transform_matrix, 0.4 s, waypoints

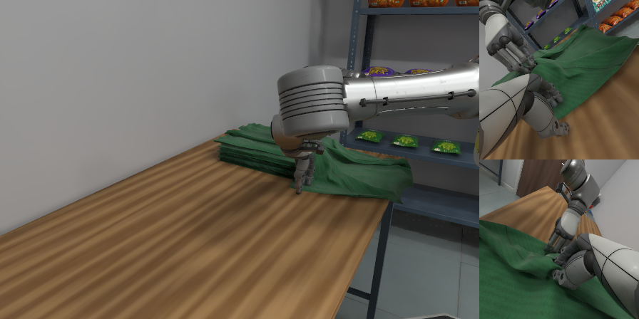R 555 6 88, 0 4 -100, 8 100 4, 0, tips 18 45 132, 25 61 135, 6 61 135, -11 56 132. L 528 143 17, 1 -3 -100, -15 99 -3, 44, tips 14 -22 134, 25 -82 136, 6 -81 135, -11 -81 131. Base. Camera 119 1051 475, 53 -76 -36, -82 -57 0
right matrix: -0.997 0.078 0.005 0.555 0.078 0.996 0.037 0.006 -0.002 0.037 -0.999 0.088; gripper: 0.000; thumb: 0.018 0.045 0.132; index: 0.025 0.061 0.135; middle: 0.006 0.061 0.135; ring: -0.011 0.056 0.132
left matrix: -0.989 -0.145 0.008 0.528 -0.146 0.989 -0.034 0.143 -0.003 -0.035 -0.999 0.017; gripper: 0.044; thumb: 0.014 -0.022 0.134; index: 0.025 -0.082 0.136; middle: 0.006 -0.081 0.135; ring: -0.011 -0.081 0.131
base: 0.000 0.000 0.000

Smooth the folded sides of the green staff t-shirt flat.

right matrix: -0.997 0.078 0.005 0.556 0.078 0.996 0.038 0.006 -0.002 0.038 -0.999 0.088; thumb: 0.019 0.057 0.127; index: 0.023 0.051 0.131; middle: 0.006 0.057 0.133; ring: -0.011 0.057 0.132
left matrix: -0.989 -0.145 0.008 0.528 -0.145 0.989 -0.036 0.143 -0.002 -0.037 -0.999 0.014; gripper: 0.019; thumb: 0.015 -0.040 0.130; index: 0.024 -0.070 0.134; middle: 0.006 -0.075 0.134; ring: -0.011 -0.074 0.131
